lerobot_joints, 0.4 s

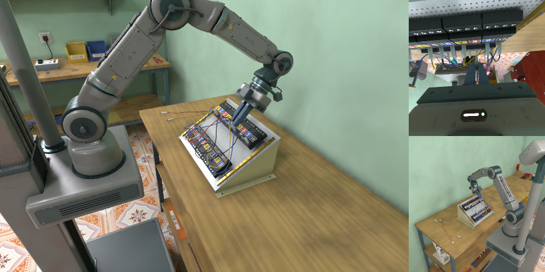R joints 9 37 -3 85 -6 95 -12, 493 -112 187, -60 0 -80, 2 -100 -1, 8. Torso joints 484. Base. Camera 124 -675 564, 35 76 -55, 91 -41 1
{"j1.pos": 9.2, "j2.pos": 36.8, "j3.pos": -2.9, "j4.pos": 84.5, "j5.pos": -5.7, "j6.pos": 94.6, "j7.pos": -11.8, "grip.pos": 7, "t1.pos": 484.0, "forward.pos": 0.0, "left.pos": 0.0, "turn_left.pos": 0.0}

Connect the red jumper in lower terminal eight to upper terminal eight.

{"j1.pos": 9.0, "j2.pos": 38.3, "j3.pos": -2.8, "j4.pos": 83.6, "j5.pos": -5.6, "j6.pos": 93.7, "j7.pos": -11.6, "grip.pos": 0, "t1.pos": 484.0, "forward.pos": 0.0, "left.pos": 0.0, "turn_left.pos": 0.0}
